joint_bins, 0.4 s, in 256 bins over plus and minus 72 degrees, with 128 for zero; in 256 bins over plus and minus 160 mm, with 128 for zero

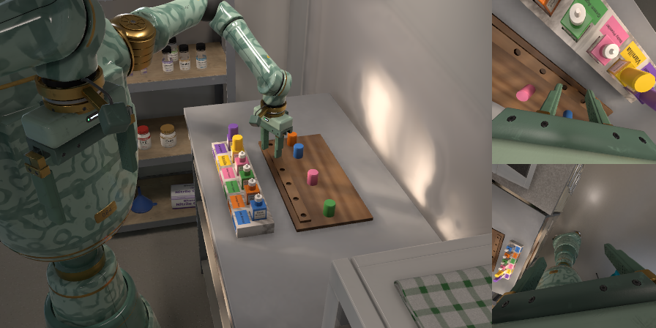R joints 137 39 -103 95 -101 128 -170, 408 -202 500, 0 0 -100, 0 -100 0, 110. L joints 75 99 -104 113 99 -70 -71, 264 508 95, 0 -1 -100, -95 30 0, 44. Torso joints 434. Base. Camera 822 -502 879, -44 68 -59, 84 54 0

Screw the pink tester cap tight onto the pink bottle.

128 128 128 128 128 128 128 255 126 108 136 103 139 124 200 103 128 128 128 128
